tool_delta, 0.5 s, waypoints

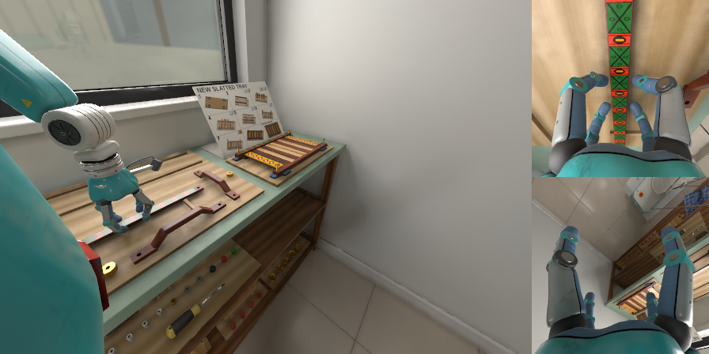R 291 -64 144, 0 100 0, -74 0 67, 126, tips 0 -73 123, 72 0 123, 0 72 123, -72 0 123. L -317 301 304, -1 100 -1, 100 1 6, 48, tips 0 31 123, 31 0 123, 0 -31 123, -30 0 123. Base. Head 42 32. Camera 331, 0 53 85, 100 0 0

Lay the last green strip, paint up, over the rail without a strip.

L500500501499500500472t500491500i488500499m500511499r512500499 B500500500
